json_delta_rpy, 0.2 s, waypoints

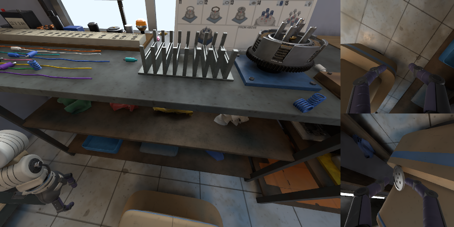R 25 -311 258, 73 55 -41, -68 58 -45, 34, tips 0 -25 146, 0 25 146. L 177 400 416, -11 0 -99, 86 51 -9, 50, tips 0 34 146, 0 -33 147. Base. Head 8 49. Camera 182 11 963, 64 9 -76, 14 -99 0

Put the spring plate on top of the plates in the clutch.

{"right": {"position": {"x": 0.5, "y": 20.4, "z": -7.7}, "rotation": {"roll": -0.2, "pitch": -0.2, "yaw": 0.3}, "thumb": {"thumb_x": 0.0, "thumb_y": -0.2, "thumb_z": 0.1}, "index": {"index_x": 0.0, "index_y": 0.6, "index_z": -0.1}}, "left": {"position": {"x": -0.2, "y": -0.1, "z": -0.1}, "thumb": {"thumb_x": 0.0, "thumb_y": 0.4, "thumb_z": 0.1}, "index": {"index_x": 0.0, "index_y": -0.3, "index_z": 0.0}}}
